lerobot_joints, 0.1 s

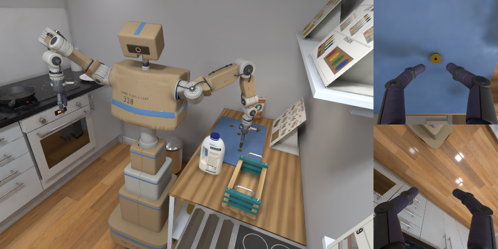R joints 150 45 -118 124 -84 42 123, 294 -312 331, 1 0 -100, 80 61 0, 62, tips 0 -40 146, 0 39 147. L joints 46 137 -145 106 -1 15 -128, -191 568 70, 0 0 -100, 100 -2 0, 37, tips 0 27 146, 0 -27 147. Torso joints 538. Base. Camera 1018 569 837, -83 -26 -50, -34 94 7
{"right_j1.pos": 150.3, "right_j2.pos": 45.3, "right_j3.pos": -117.7, "right_j4.pos": 123.6, "right_j5.pos": -83.7, "right_j6.pos": 42.0, "right_j7.pos": 123.2, "right_grip.pos": 49, "right_thumb_x.pos": 0.0, "right_thumb_y.pos": -39.6, "right_thumb_z.pos": 146.3, "right_index_x.pos": 0.0, "right_index_y.pos": 39.0, "right_index_z.pos": 146.8, "left_j1.pos": 46.0, "left_j2.pos": 137.3, "left_j3.pos": -144.6, "left_j4.pos": 106.4, "left_j5.pos": -1.3, "left_j6.pos": 14.9, "left_j7.pos": -128.1, "left_grip.pos": 30, "left_thumb_x.pos": 0.0, "left_thumb_y.pos": 27.3, "left_thumb_z.pos": 146.0, "left_index_x.pos": 0.0, "left_index_y.pos": -26.7, "left_index_z.pos": 146.6, "t1.pos": 537.6, "forward.pos": 0.0, "left.pos": 0.0, "turn_left.pos": 0.0}

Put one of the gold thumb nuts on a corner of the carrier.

{"right_j1.pos": 150.4, "right_j2.pos": 45.3, "right_j3.pos": -117.7, "right_j4.pos": 123.5, "right_j5.pos": -83.8, "right_j6.pos": 42.2, "right_j7.pos": 123.0, "right_grip.pos": 49, "right_thumb_x.pos": 0.0, "right_thumb_y.pos": -39.5, "right_thumb_z.pos": 146.3, "right_index_x.pos": 0.0, "right_index_y.pos": 38.7, "right_index_z.pos": 146.7, "left_j1.pos": 54.9, "left_j2.pos": 136.9, "left_j3.pos": -146.8, "left_j4.pos": 103.5, "left_j5.pos": -6.5, "left_j6.pos": 11.8, "left_j7.pos": -130.2, "left_grip.pos": 30, "left_thumb_x.pos": 0.0, "left_thumb_y.pos": 27.9, "left_thumb_z.pos": 145.8, "left_index_x.pos": 0.0, "left_index_y.pos": -26.7, "left_index_z.pos": 146.2, "t1.pos": 536.5, "forward.pos": 0.0, "left.pos": 0.0, "turn_left.pos": 0.0}
